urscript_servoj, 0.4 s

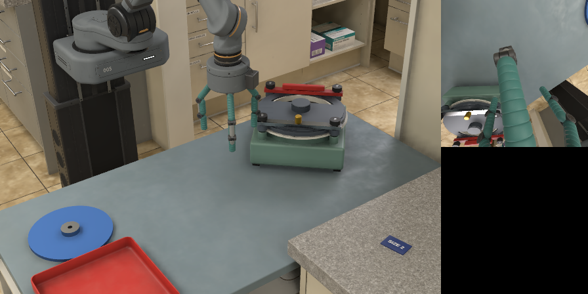R joints -15 6 31 101 -15 56 -6, 583 100 167, 0 0 -100, 0 -100 0, 128. Torso joints 806. Base. Camera 1739 -655 993, -72 45 -53, 55 84 -3
servoj([-0.2610, 0.1017, 0.5445, 1.7545, -0.2613, 0.9832, -0.1029])
rq_move(0)
set_torso([0.806])
set_base([0.000, 0.000, 0.0000])

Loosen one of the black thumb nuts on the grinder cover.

servoj([-0.2591, 0.0961, 0.5320, 1.7309, -0.2835, 1.0351, -0.1107])
